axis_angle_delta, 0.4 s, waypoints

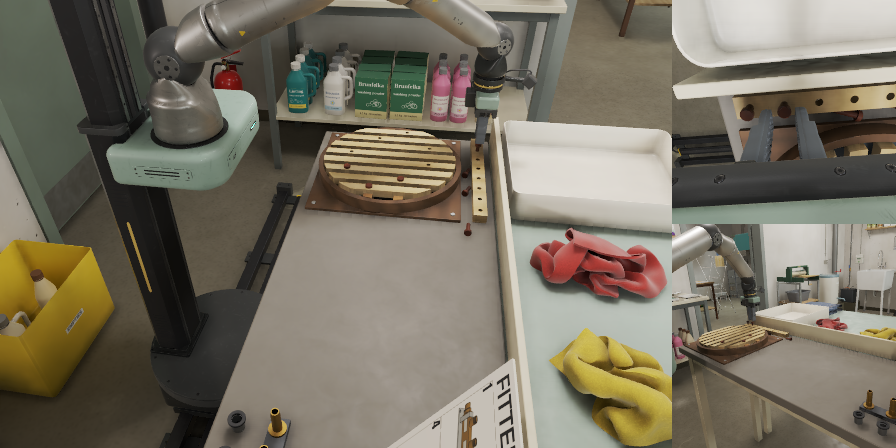R 668 201 62, 0 0 -100, 0 -100 0, 21. Base. Camera 545 -972 703, -15 77 -62, 98 17 -2

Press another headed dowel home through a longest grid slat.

position: 0.1 0.0 -0.8; rotation: -0.83 0.37 0.42 0.1
